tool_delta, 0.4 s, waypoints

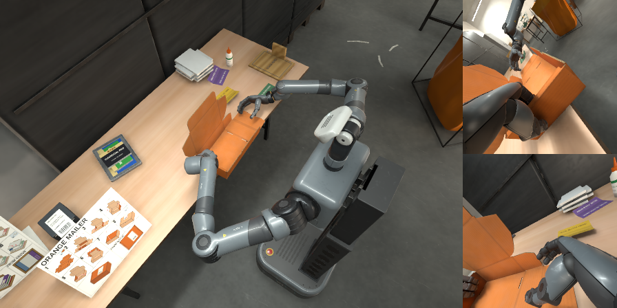R 26 1276 1010, -56 36 -75, -77 10 63, 62, tips 17 7 124, 27 86 125, 6 86 125, -16 87 121. L -163 1297 718, -21 97 15, -57 1 -82, 4, tips 17 -36 123, 24 -57 125, 6 -57 124, -13 -56 121. Base. Camera 2237, -3 86 51, 100 4 0

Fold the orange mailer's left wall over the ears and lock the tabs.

R500500500500500500499t500500500i500500500m500500500r500500500 L487512503502499506496t502483493i499511496m500504498r500503499 B500500500
